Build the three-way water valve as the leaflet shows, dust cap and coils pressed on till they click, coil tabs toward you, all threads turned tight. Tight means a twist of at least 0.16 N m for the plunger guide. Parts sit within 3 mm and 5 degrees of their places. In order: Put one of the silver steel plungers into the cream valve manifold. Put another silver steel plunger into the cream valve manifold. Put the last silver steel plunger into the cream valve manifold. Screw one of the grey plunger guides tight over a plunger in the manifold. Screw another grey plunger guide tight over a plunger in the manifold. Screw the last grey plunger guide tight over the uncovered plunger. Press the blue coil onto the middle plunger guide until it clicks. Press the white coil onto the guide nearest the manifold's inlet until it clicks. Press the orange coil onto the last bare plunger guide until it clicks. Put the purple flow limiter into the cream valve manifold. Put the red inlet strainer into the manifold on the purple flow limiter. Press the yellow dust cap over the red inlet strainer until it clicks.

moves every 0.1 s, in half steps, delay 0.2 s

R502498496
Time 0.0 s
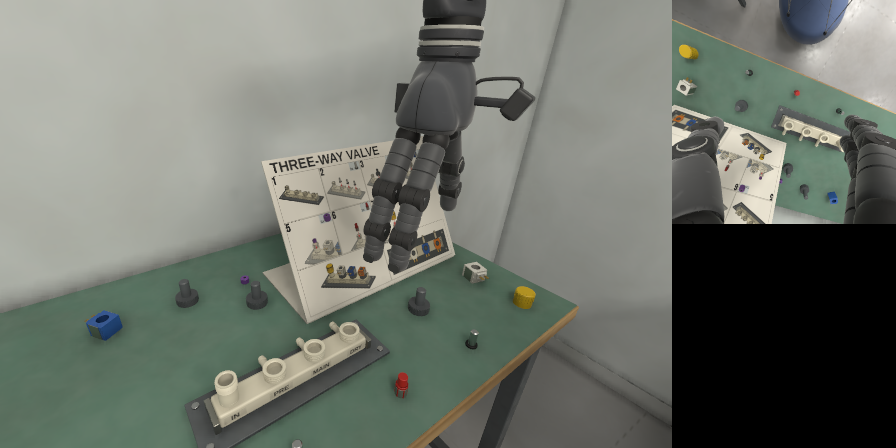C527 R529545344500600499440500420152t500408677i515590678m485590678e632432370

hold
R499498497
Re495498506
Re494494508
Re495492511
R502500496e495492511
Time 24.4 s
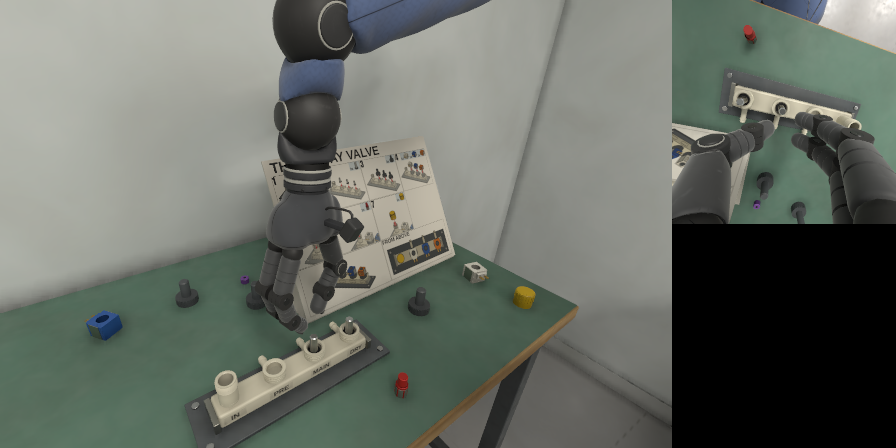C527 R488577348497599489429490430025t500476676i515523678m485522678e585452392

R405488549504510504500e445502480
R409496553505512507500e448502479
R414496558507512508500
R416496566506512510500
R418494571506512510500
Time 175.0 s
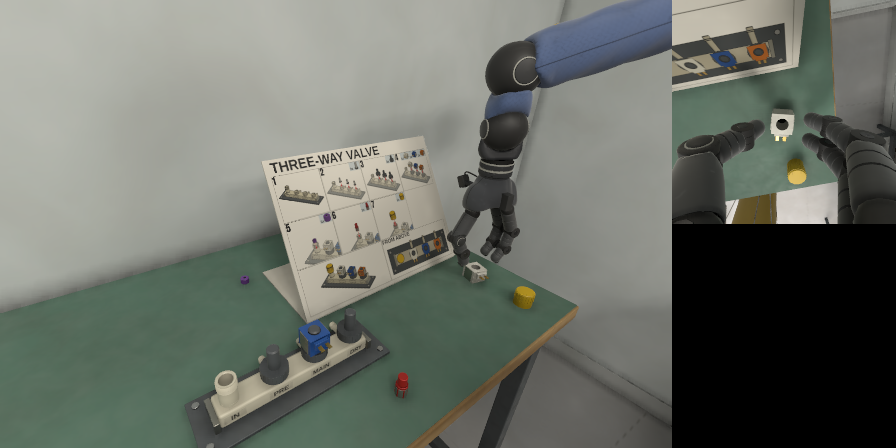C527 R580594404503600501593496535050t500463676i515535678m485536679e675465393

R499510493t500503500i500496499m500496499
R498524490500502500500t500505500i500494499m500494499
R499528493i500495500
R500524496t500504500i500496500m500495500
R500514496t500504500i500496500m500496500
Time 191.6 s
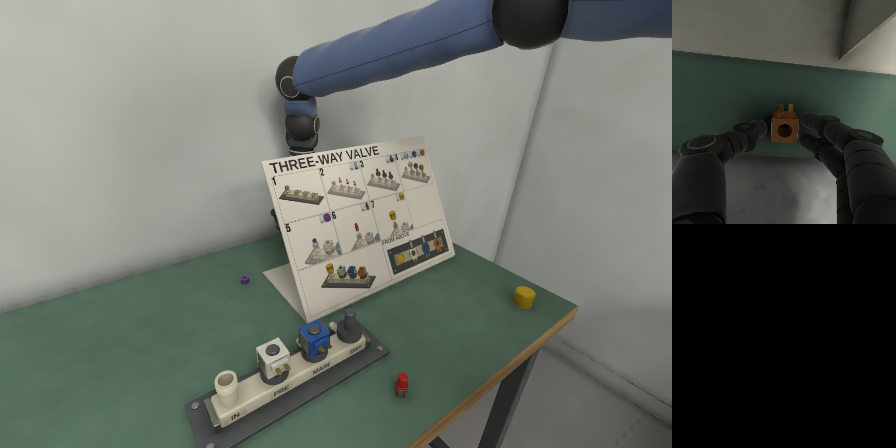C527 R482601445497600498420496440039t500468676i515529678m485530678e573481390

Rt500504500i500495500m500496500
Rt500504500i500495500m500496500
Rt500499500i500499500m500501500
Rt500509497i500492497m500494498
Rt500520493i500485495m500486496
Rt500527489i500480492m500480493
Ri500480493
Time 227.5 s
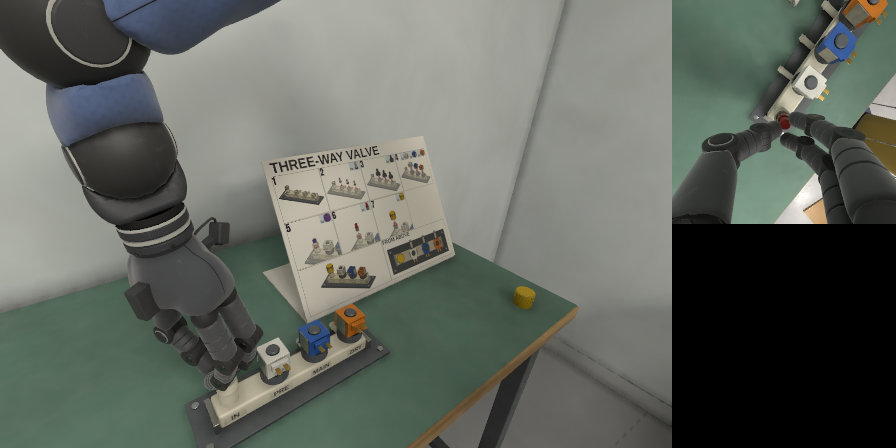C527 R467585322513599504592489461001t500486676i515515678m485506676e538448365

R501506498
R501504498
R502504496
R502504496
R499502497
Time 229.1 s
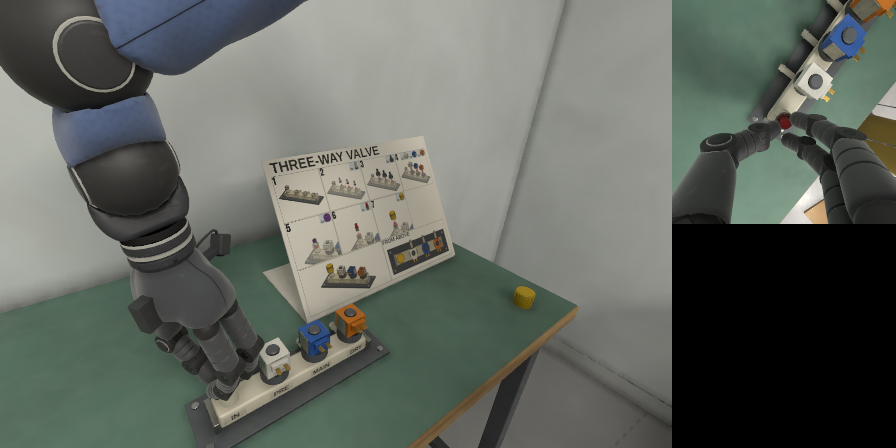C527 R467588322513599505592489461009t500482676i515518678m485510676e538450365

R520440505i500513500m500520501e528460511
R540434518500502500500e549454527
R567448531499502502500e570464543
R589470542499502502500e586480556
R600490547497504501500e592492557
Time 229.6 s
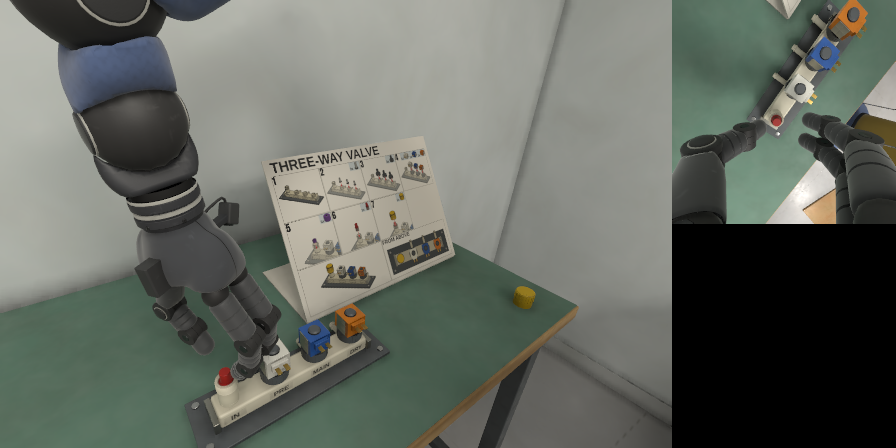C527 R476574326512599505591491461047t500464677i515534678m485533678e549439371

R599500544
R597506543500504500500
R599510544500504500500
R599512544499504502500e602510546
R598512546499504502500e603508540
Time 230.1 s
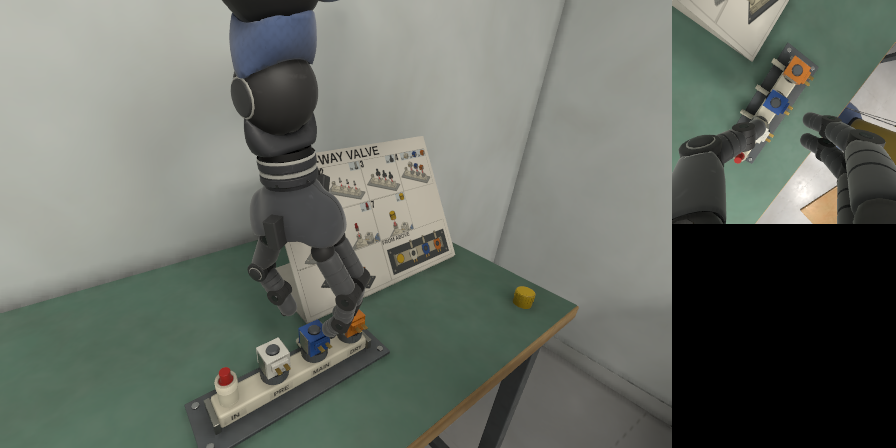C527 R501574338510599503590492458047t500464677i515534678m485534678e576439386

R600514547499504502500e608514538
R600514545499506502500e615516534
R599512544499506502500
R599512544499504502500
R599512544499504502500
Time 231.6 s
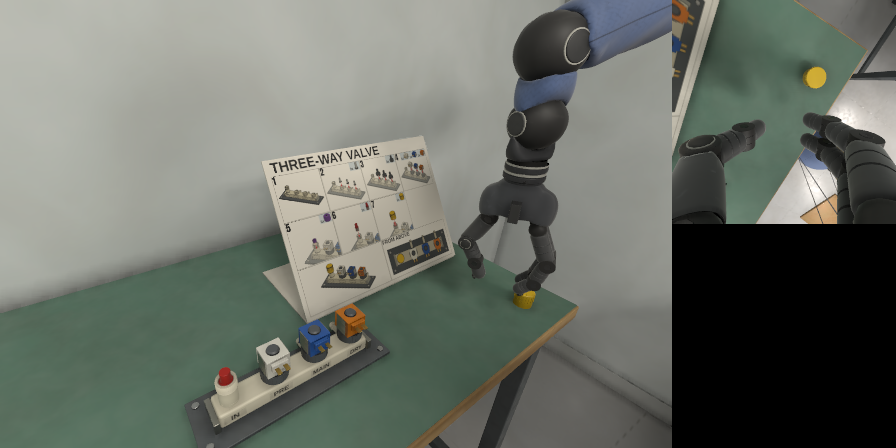C527 R582588376503600498585496448047t500464677i515534678m485534678e679458391

R550520520e565548476
R526518511503500499500
R512514504
R502506501e508516497
R501502498e511520496
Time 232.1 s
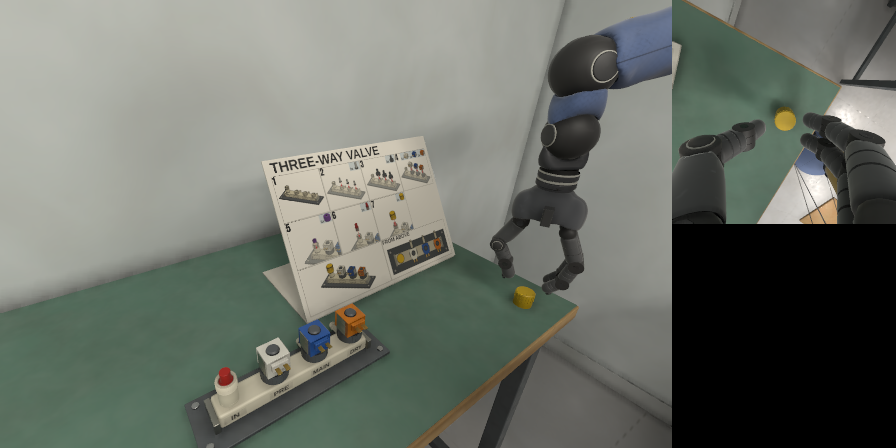C527 R597594383503600498584497447047t500464677i515534678m485534678e693467385

Re508508497
hold
hold
hold
hold
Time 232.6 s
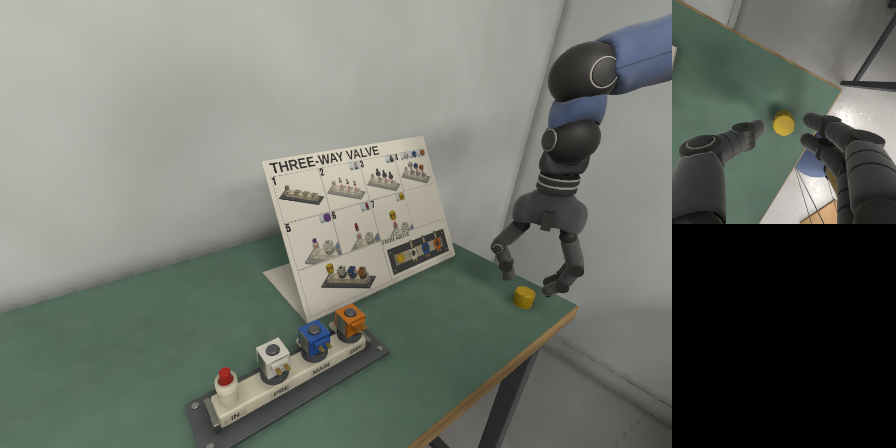C527 R597595383503600499584497446047t500464677i515534678m485534678e694469385

R499496497
R497496496
hold
R499496497
hold
hold
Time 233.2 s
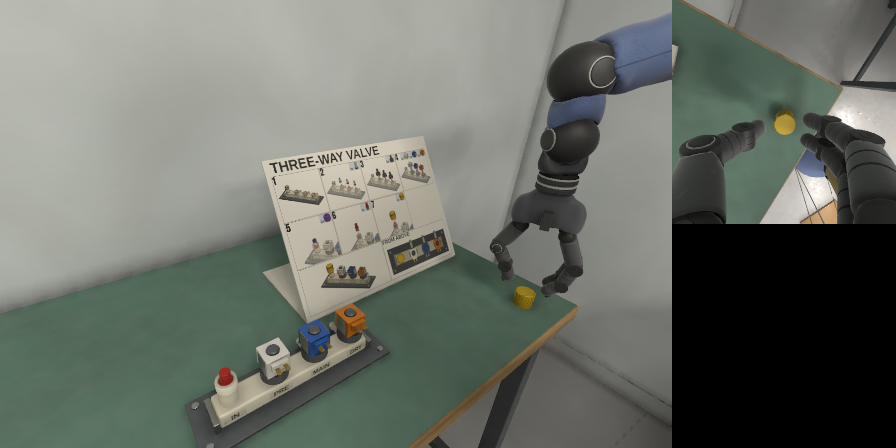C527 R597594383503600499584497446047t500464677i515534678m485534678e694469385

R498510495t500504500i500495500m500496500
R497526492t500505500m500495500e496520503
R497530492t500505500i500495500e499528502
R500528496t500505500i500495500m500495500
R500516496t500505500i500495500m500496500
R500506496499500502500t500505500i500495500m500495500
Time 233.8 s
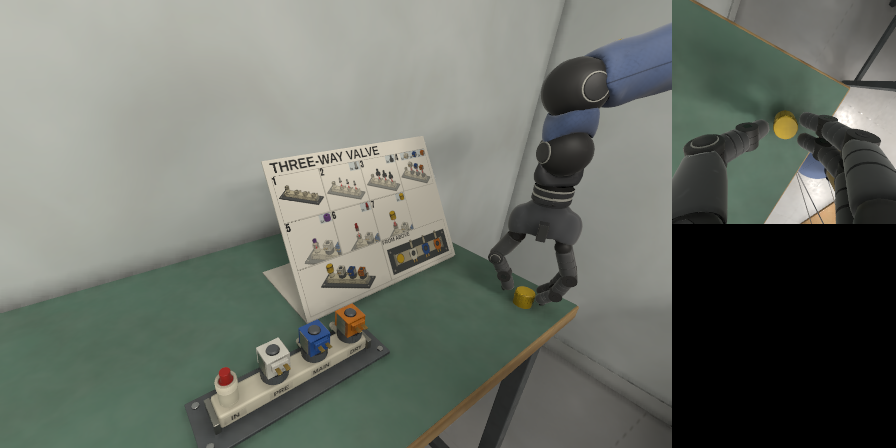C527 R596601383503600499584497446034t500471677i515527678m485528678e692472386

Rt500505500i500495500m500496500
Rt500505500i500495500m500496500
Rt500501500i500499500m500496500
Ri500499499m500500501
Rt500510496i500492497m500494498
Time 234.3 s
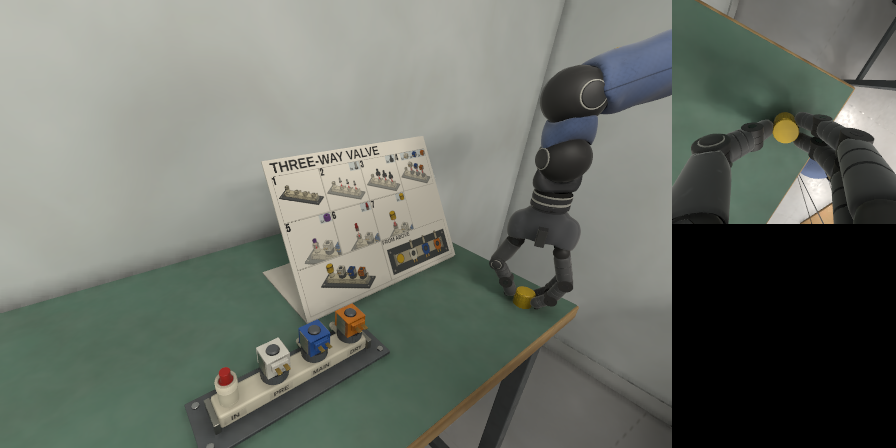C527 R596602382502600498584497446026t500475677i515523679m485523678e692473386

Rt500519492i500485495m500488495
Rt500525489i500480493m500482493
Rt500523490
hold
hold
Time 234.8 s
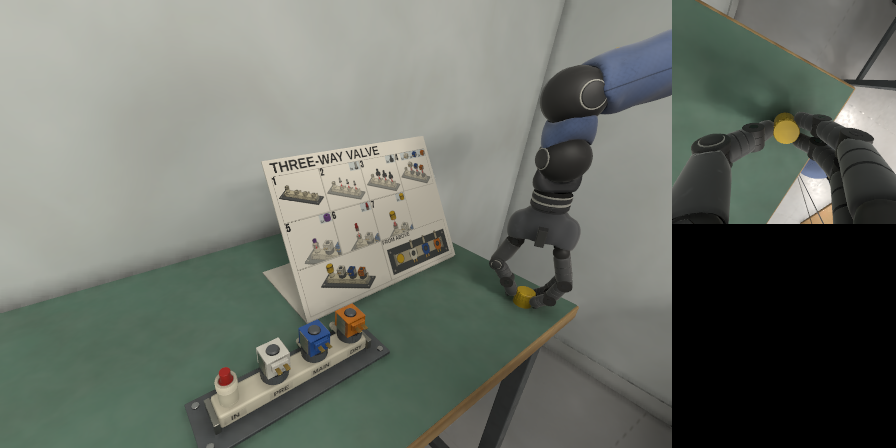C527 R596602382502600498584497446022t500478676i515522678m485522678e692473386

R497478496
R492458494
R470446483
R446446473
R424452465e424468532
R409464458e404466537
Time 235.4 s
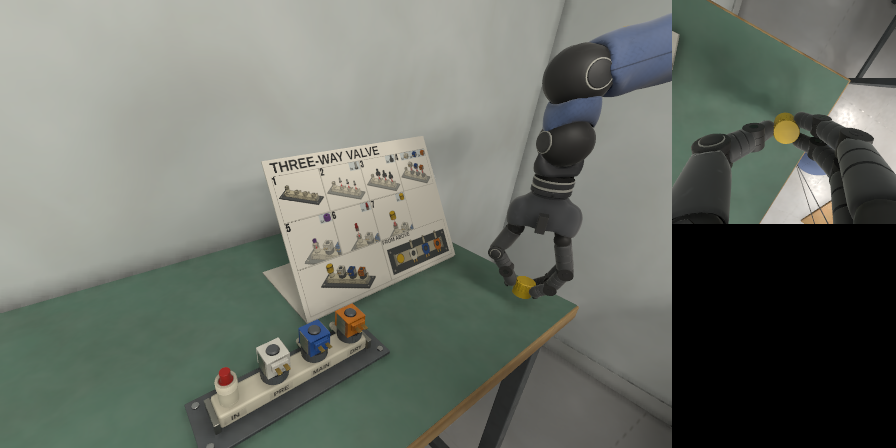C527 R588591379502600498584498446022t500478676i515522678m485522678e688470388

R402470454e391468535
R404478450
R403480452
R403482452
R401482451e386482515
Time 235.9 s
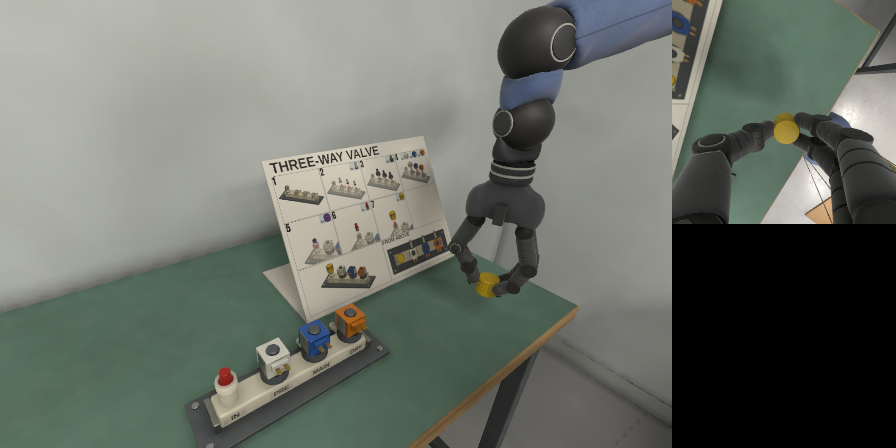C527 R562585367503600498584497446022t500478676i515522678m485522678e658461398

R401482451e386480509
R403484452e391486504
R405484453e394494499
R403482452e394494494
R403484452e398492490
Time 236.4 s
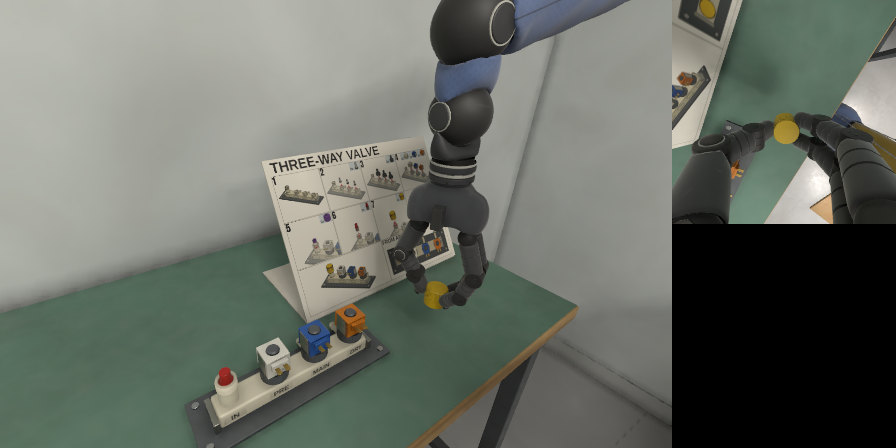C527 R535581355503600498584496446022t500478676i515522678m485522678e624456400

R404482455e401490484
R403482452e402496483
R401482451e402490478
R401484451e393460463
R406484451e401460460
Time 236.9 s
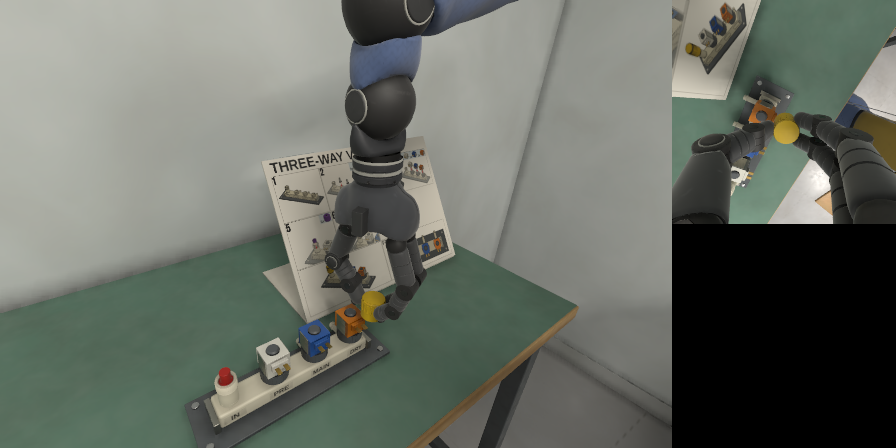C527 R510577344503600498584496446022t500478676i515522678m485522678e594452395

R405482453e408482461
R407486454
R405490453
R407496454
R414504457
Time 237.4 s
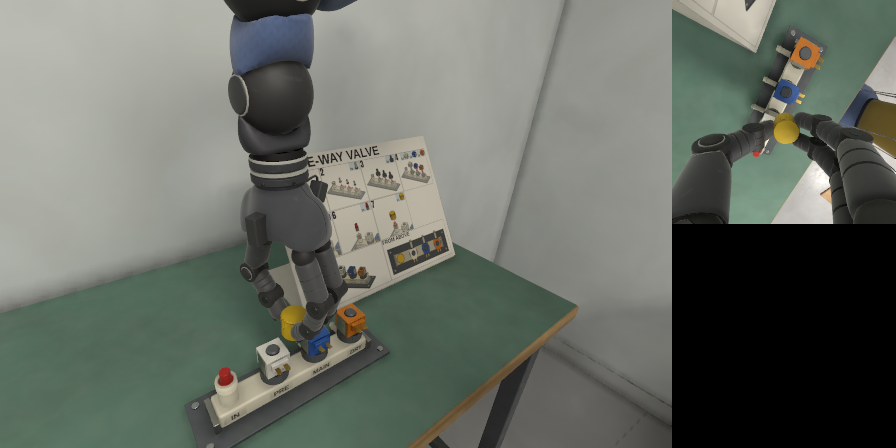C527 R481574331503600498584496446022t500478676i515522678m485522678e567447384

R435512465e442516469
R456518476e460514478
R478520487t500522491m500482493
R494516495
R501510498
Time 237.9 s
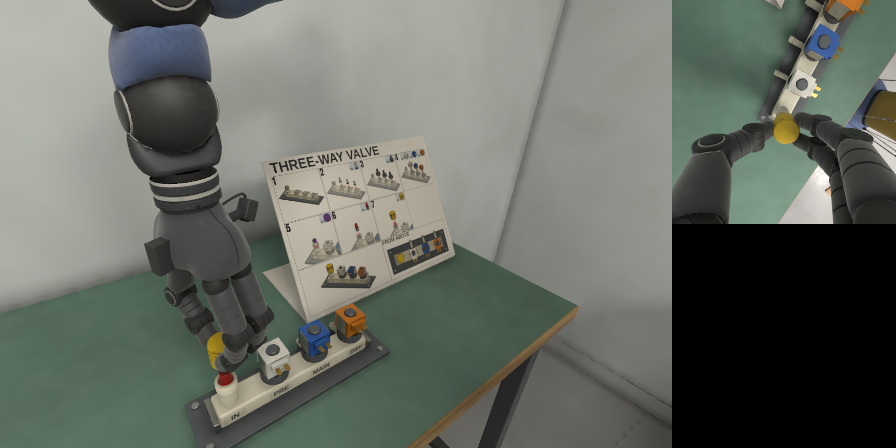C527 R468579325503600498584496446022t500478676i515522678m485522677e551450375

hold
hold
hold
R500500496
R500506496502500496500
R499508497503500495500
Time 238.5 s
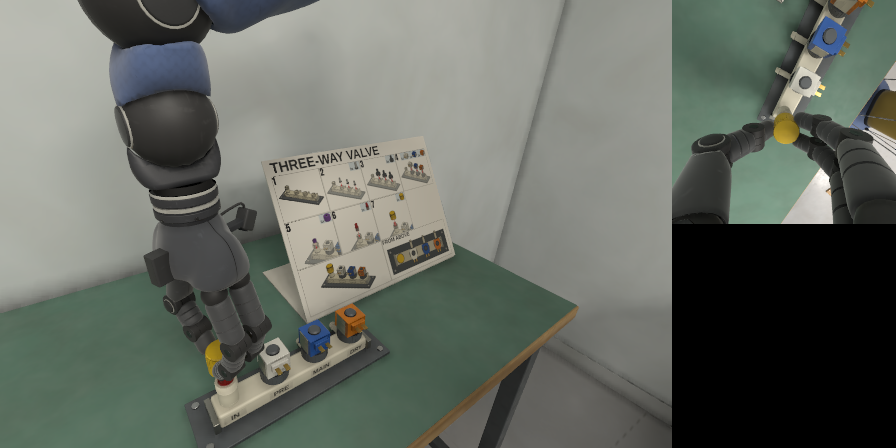C527 R468580325503600498584497446022t500478676i515522678m485522677e551451376

R497508496
R500508496
R502506496
R501506498
R501508498
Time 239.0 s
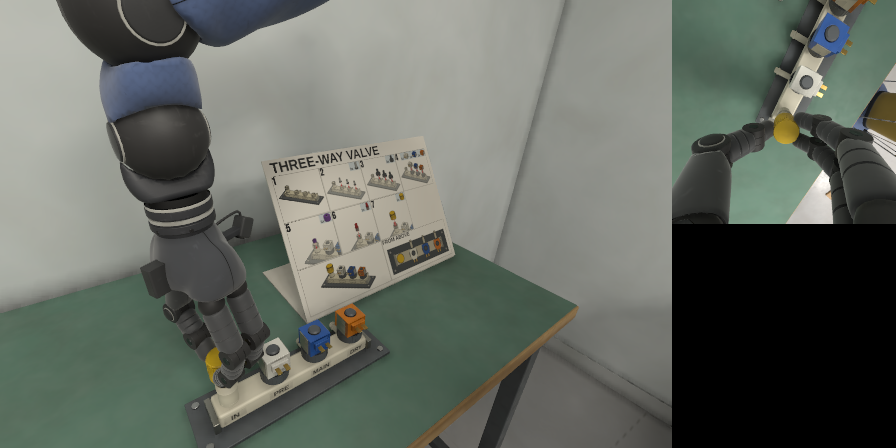C527 R468583325505600499584495446022t500478676i515522678m485522677e549453374

R500508496
R500506496
R499506497
R499508497
R500508496
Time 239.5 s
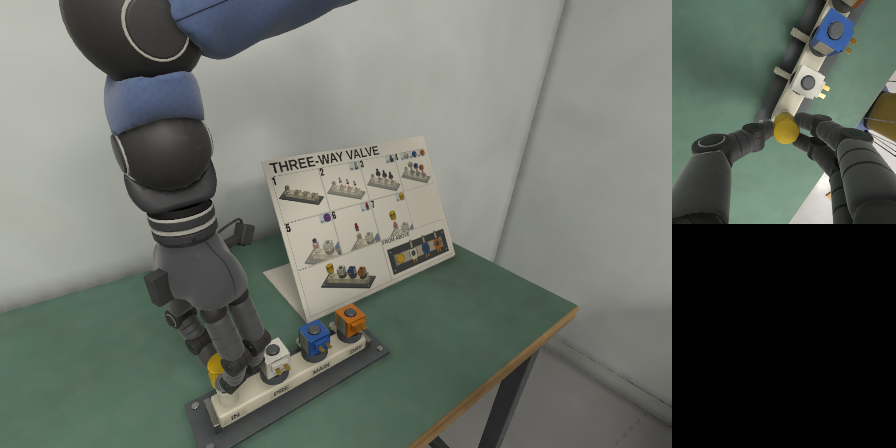C527 R468585325505600499584495446022t500478676i515522678m485522677e548455374

R502506496
R501506498
R499506497
R499504497
R499506497
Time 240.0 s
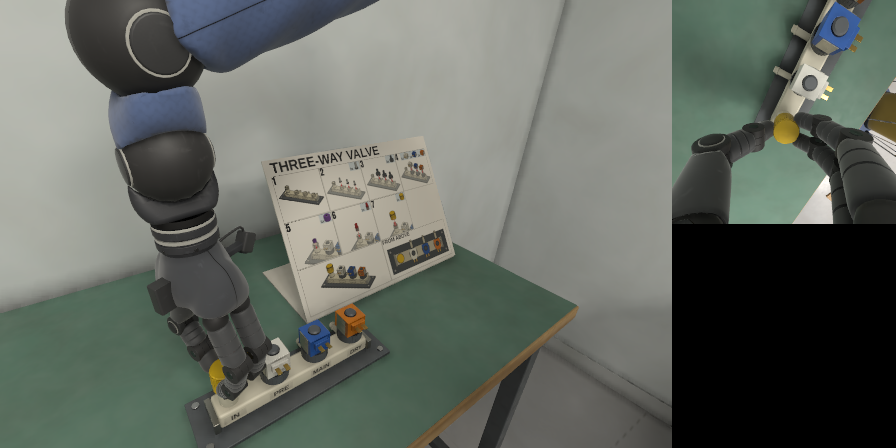C527 R468588324505600499584495446022t500478676i515522678m485522677e548456374

R499510497
R499512497
R499498497
hold
hold
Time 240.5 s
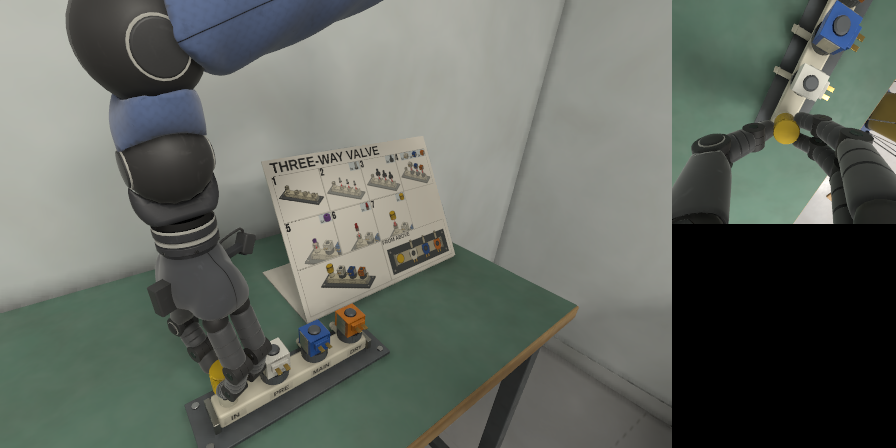C527 R468588325505600499584495446022t500478676i515522678m485522677e548457374

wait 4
R499496497
R500494496
R500494496
R499494497
hold
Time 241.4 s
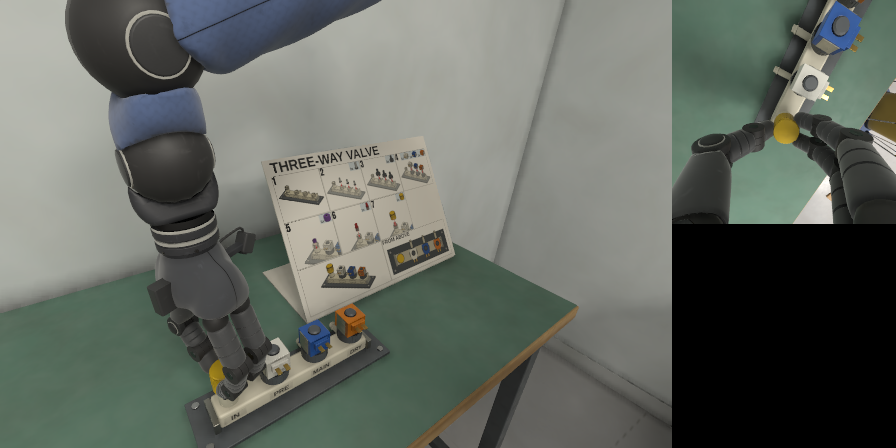C527 R468588325505600499584495446022t500478676i515522678m485522677e548456374

hold
R502498496
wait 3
R499494497t500513495i500488496m500489496
R499494497500502500500t500502499i500498499m500498499
R499494497t500499500i500501500m500501500
R499494497500500500500t500498500i500502500m500502500
Rt500497500i500503500m500503500
R499492497t500494500i500507500m500506500
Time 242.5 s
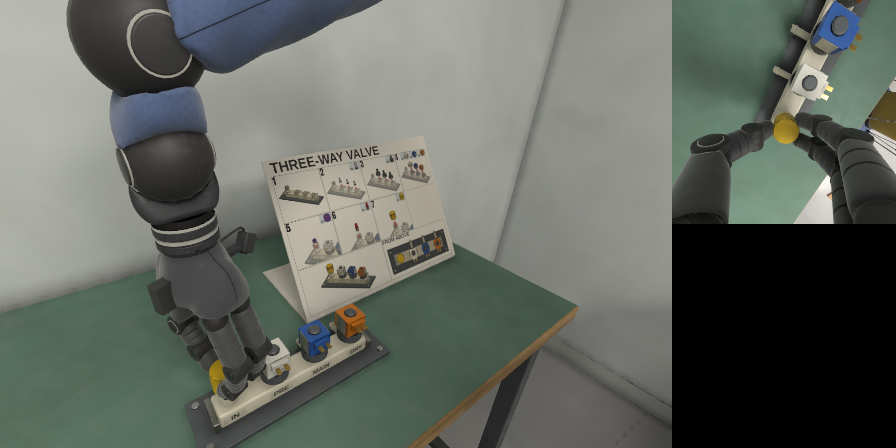C527 R468588325505600499584495446026t500475676i515524678m485524678e548456374

R500478496t500485500i500516499m500515500
R502462496t500486501i500515500
R506438492501500503500t500490500i500510500m500510500
R510422485
R516414477500500504500t500498500i500501500e523448503
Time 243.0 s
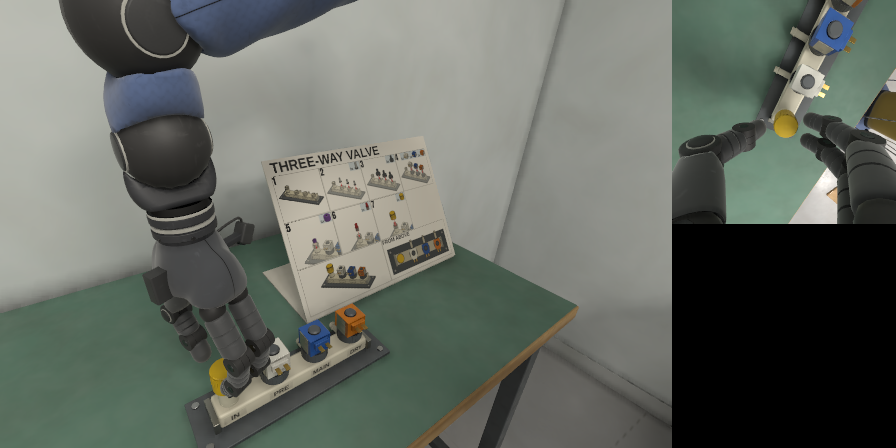C527 R468579324504600499584496446057t500460677i515540678m485539678e550452375

R520414469500500504500e524444501
R519430471501500503500e517440493
R514452476e506438483
R509468482500500500500e505460489
R506480487e505484498
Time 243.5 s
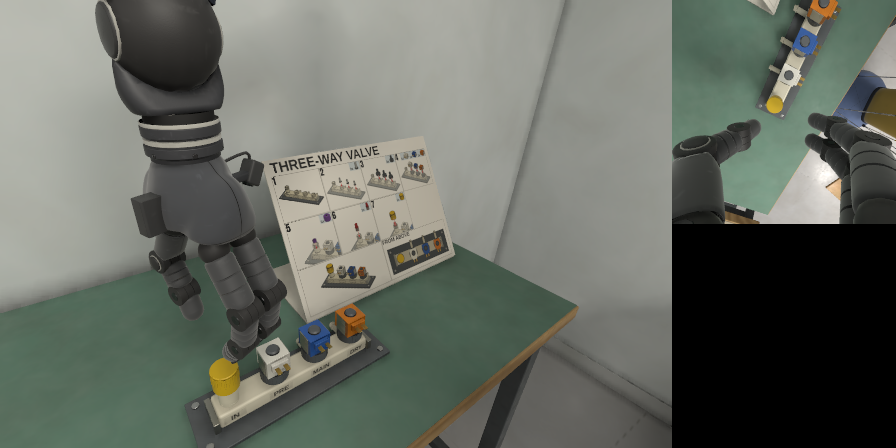C527 R472561318500600500584500446060t500458677i515541678m485540678e555435373

R506490492
R503494495
hold
hold
hold
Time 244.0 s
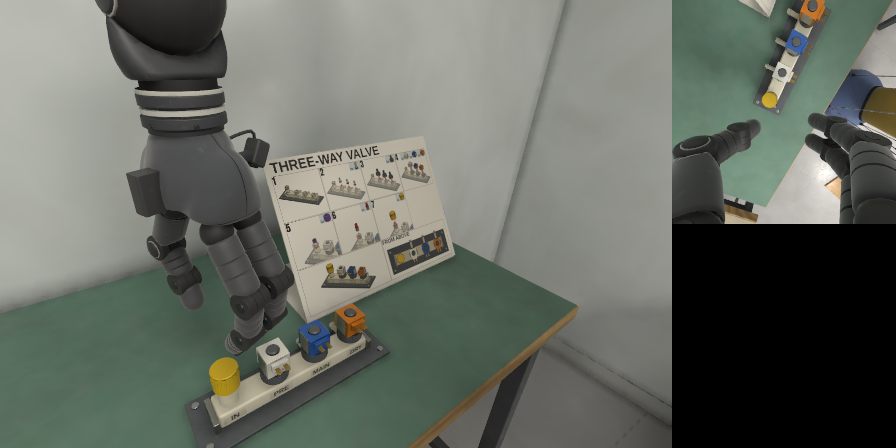C527 R473557316500600500584500446060t500458677i515541678m485540678e556432373

hold
hold
R502500496
hold
hold
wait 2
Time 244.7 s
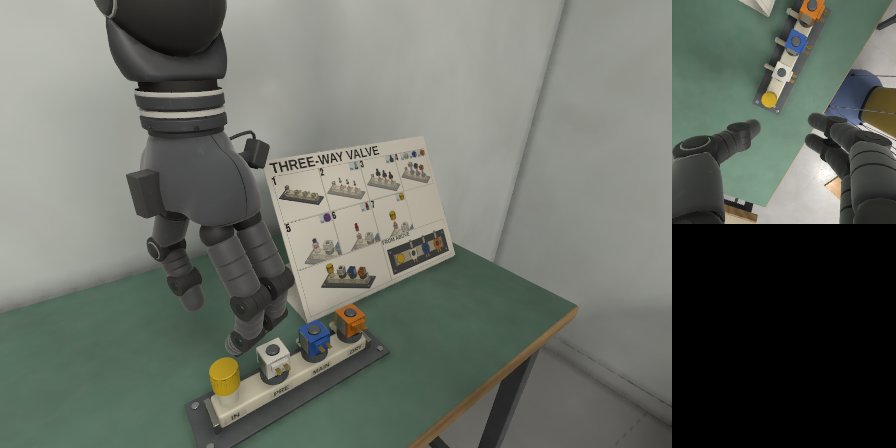C527 R473558316500600500584500446060t500458677i515541678m485540678e556432373

hold
hold
hold
hold
hold
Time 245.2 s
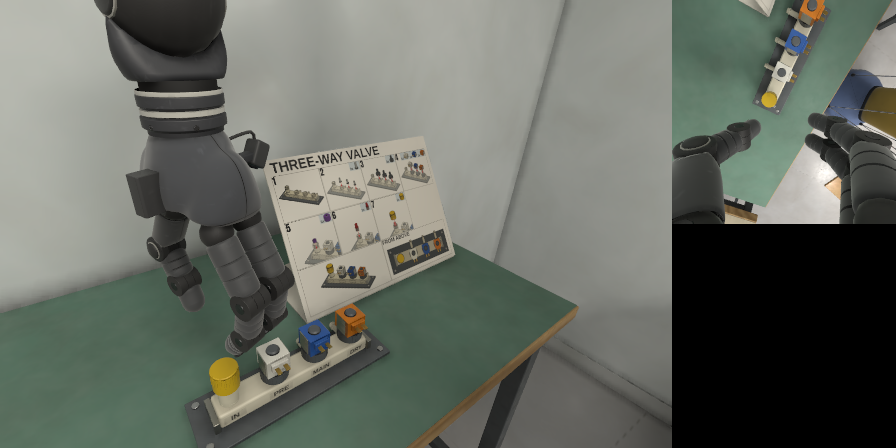C527 R473558316500600500584500446060t500458677i515541678m485540678e556432373

hold
hold
hold
hold
hold
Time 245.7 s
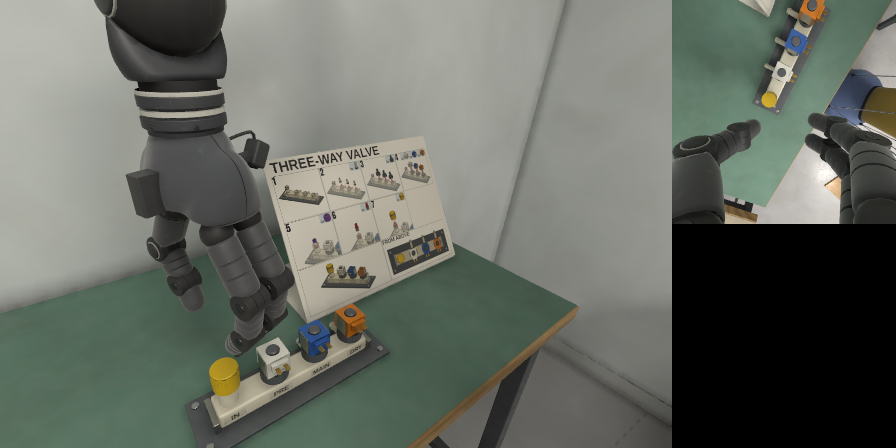C527 R473558316500600500584500446060t500458677i515541678m485540678e556432373

done
